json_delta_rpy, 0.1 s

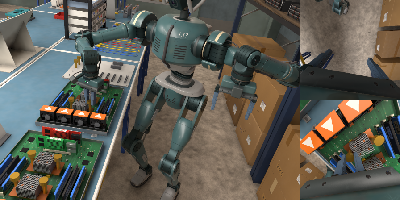R 492 -153 72, -1 -1 -100, 14 -99 1, 24. L 351 408 219, 0 0 -100, -26 97 0, 110. Base. Camera 1182 567 679, -74 -44 -50, -57 81 12

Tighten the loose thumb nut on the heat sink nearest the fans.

{"right": {"rotation": {"roll": 0.2, "pitch": -0.1, "yaw": -12.1}, "grip": 0.00}}
